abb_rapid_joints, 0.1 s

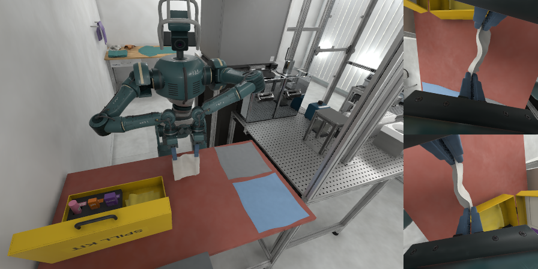R joints 64 41 -76 125 56 -94 -4, 399 -119 187, 28 3 -96, 95 -11 28, 5. L joints 104 13 -116 111 77 -60 5, 408 -11 190, 27 -10 -96, -95 12 -28, 3. Torso joints 480. Base. Camera 1078 -215 843, -76 26 -60, 30 95 4
T_ROB_R: MoveAbsJ [63.9,40.6,-76.1,125.4,55.8,-93.7,-4.4], vmax, fine, tool0;
T_ROB_R: g_MoveTo 4.9;
T_ROB_L: MoveAbsJ [104.1,12.9,-116.3,111.1,76.7,-60.2,4.9], vmax, fine, tool0;
T_ROB_L: g_MoveTo 3.4;
Set_torso [479.6];
Set_base [0.0,0.0,0.0];

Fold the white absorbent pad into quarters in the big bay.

T_ROB_R: MoveAbsJ [65.0,43.5,-75.9,126.3,56.4,-91.2,-11.6], vmax, fine, tool0;
T_ROB_R: g_MoveTo 6.8;
T_ROB_L: MoveAbsJ [105.3,10.8,-116.0,112.2,75.3,-62.2,14.4], vmax, fine, tool0;
T_ROB_L: g_MoveTo 0.0;
Set_torso [480.5];
